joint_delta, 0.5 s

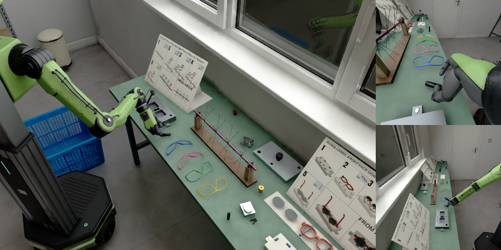R joints -9 41 93 -108 162, 298 -548 38, 23 -46 -86, -90 -44 0, 18, tips 17 24 106, 17 70 108, 6 43 74, -10 40 66. Torso joints 691. Base. Camera -707 -1080 1151, 67 26 -69, 33 -94 -3

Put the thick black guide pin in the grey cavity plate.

R505505489511492501t500500500i499500500m500500500r500500500 B500500500
